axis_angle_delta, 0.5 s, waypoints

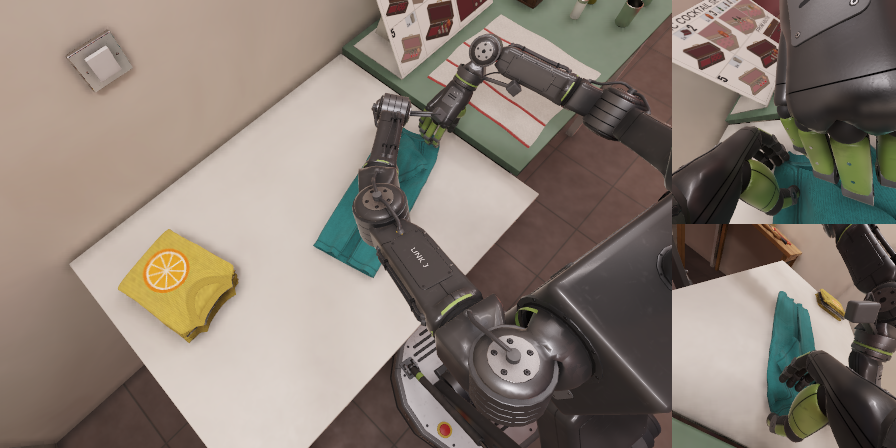R 525 -154 51, 0 0 -100, -16 99 0, 45, tips 15 17 124, 21 77 125, 4 77 125, -12 78 122, -28 80 109. L 624 -82 23, -2 1 -100, -77 64 2, 36, tips 15 -22 125, 21 -73 125, 4 -73 125, -12 -73 121, -28 -75 109. Base. Camera 109 400 942, 37 -20 -91, -55 -84 -4

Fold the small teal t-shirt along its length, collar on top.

right gripper: 4.5; thumb: 0.0 0.0 0.0; index: 0.0 0.0 0.0; middle: 0.0 0.0 0.0; ring: 0.0 0.0 0.0; little: 0.0 0.0 0.0
left position: 0.0 -0.1 -0.8; rotation: -0.43 -0.90 -0.10 0.5; gripper: 1.7; thumb: 0.1 -1.7 -0.4; index: 0.0 0.7 -0.1; middle: 0.0 0.4 -0.1; ring: 0.0 0.5 0.0; little: 0.0 0.5 0.0
base: 0.0 0.0 0.0
